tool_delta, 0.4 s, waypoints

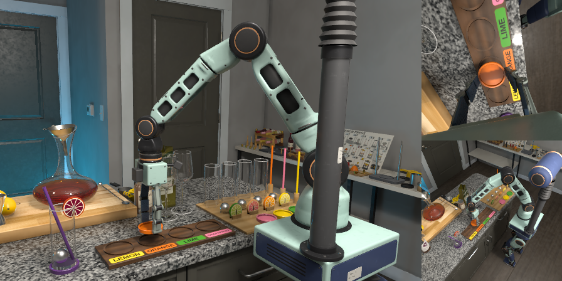R -167 404 989, -1 100 0, 56 0 -83, 71. Base. Camera 1397, 0 16 99, 100 -2 0

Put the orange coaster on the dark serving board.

R504500529500500500496 B500500500
